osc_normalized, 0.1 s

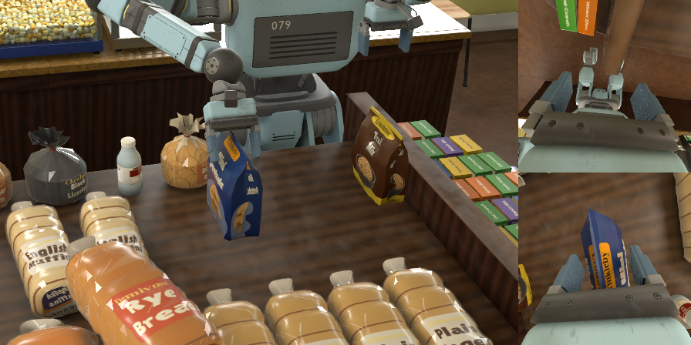R 792 -388 162, 59 -1 -81, -2 -100 0, 73. L 508 53 236, 0 0 -100, 0 -100 0, 94. Camera 2099 -785 941, -81 28 -51, 30 95 4

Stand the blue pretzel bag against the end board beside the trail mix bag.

[-0.002, -0.001, 0.000, 0.000, 0.000, 0.000, -0.49, 0.000, 0.000, 0.000, 0.000, 0.000, 0.000, -1.00]
